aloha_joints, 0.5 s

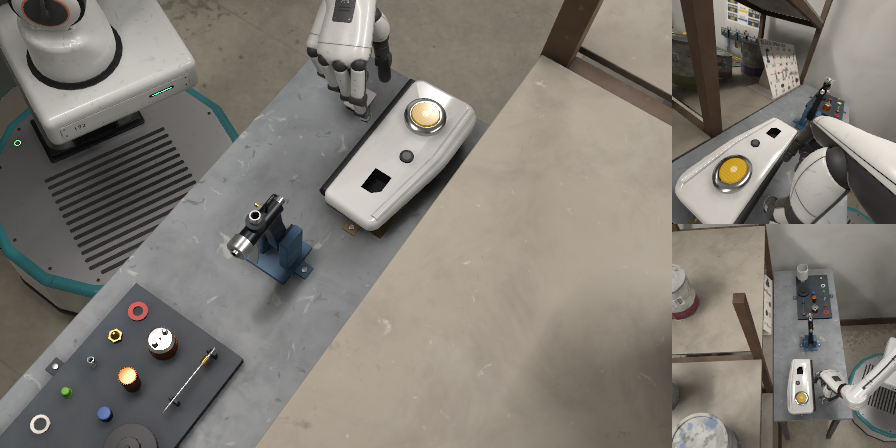R joints -62 13 108 -70 82 120, 458 387 96, 28 18 -94, 60 -80 3, 43, tips 22 22 177, 21 111 179, 9 62 105, -14 57 94, -31 55 84. Torso joints 386. Camera 1078 -128 1198, -36 27 -89, 51 86 5
[-1.086, 0.235, 1.882, -1.221, 1.428, 2.095, 0.31, 0.022, 0.022, 0.177, 0.021, 0.111, 0.179, 0.009, 0.062, 0.105, -0.014, 0.057, 0.094, -0.031, 0.055, 0.084, 0.386]

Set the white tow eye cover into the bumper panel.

[-1.299, 0.257, 1.997, -1.272, 1.549, 2.534, 0.32, 0.021, 0.023, 0.177, 0.021, 0.110, 0.179, 0.009, 0.062, 0.105, -0.014, 0.057, 0.093, -0.030, 0.056, 0.084, 0.386]
